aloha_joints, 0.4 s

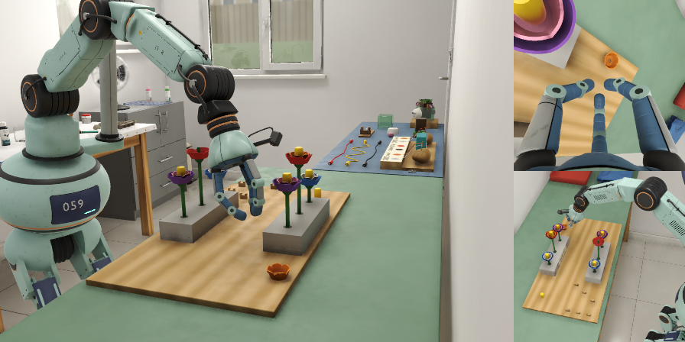R joints -2 45 66 -7 34 74, 721 11 117, 44 -5 -90, 34 -92 22, 18, tips 0 -17 146, 14 8 147, -15 8 147. Torso joints 255. Base. Camera 1316 -598 406, -67 70 -25, 73 68 -3
[-0.037, 0.793, 1.159, -0.130, 0.588, 1.298, 0.13, 0.000, -0.017, 0.146, 0.014, 0.008, 0.147, -0.015, 0.008, 0.147, 0.255, 0.000, 0.000, 0.000]

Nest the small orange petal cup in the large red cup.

[-0.030, 0.972, 0.903, -0.141, 0.667, 1.334, 0.13, 0.000, -0.017, 0.146, 0.015, 0.008, 0.147, -0.015, 0.008, 0.147, 0.255, 0.000, 0.000, 0.000]
